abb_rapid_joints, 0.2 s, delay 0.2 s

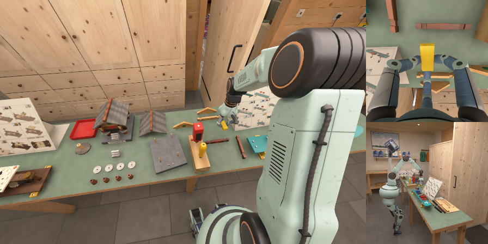R joints 12 26 104 1 44 -73, 461 -100 96, -2 -1 -100, 50 87 -1, 26, tips 0 -20 146, 20 11 146, -18 11 146. Torso joints 283. Base. Head -9 52. Camera 47 199 678, 61 -9 -78, -15 -99 0
MoveAbsJ [11.7,25.5,104.2,1.3,43.9,-72.8], vmax, fine, tool0;
g_MoveTo 26.3;
Set_thumb [0.0,-19.9,146.1];
Set_index [19.6,11.0,146.0];
Set_middle [-18.0,11.1,145.8];
Set_torso [283.4];
Set_base [0.0,0.0,0.0];
Set_head [-8.6,51.6];

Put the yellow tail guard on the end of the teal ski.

MoveAbsJ [22.2,21.1,113.2,2.5,39.8,-84.0], vmax, fine, tool0;
g_MoveTo 11.3;
Set_thumb [0.0,-4.0,139.2];
Set_index [0.6,-2.1,135.0];
Set_middle [-0.9,0.7,136.7];
